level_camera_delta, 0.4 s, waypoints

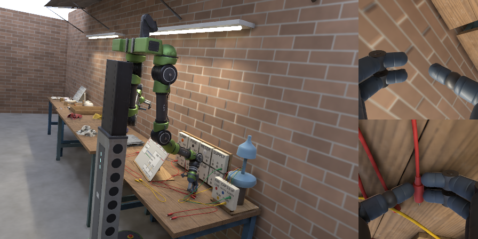R 198 807 1682, 16 99 -7, 44 0 90, 8, tips 0 -13 129, 12 12 130, -12 12 131. L -228 388 2343, 64 66 39, -77 55 33, 24, tips 0 21 130, 12 -20 131, -12 -20 131. Base. Camera 808, 2 19 98, 99 -13 0

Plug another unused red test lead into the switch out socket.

R500502500500500500492t500513492i500491496m500489494 L500500500500500500501t500500500i500500500m500500500 B500500500
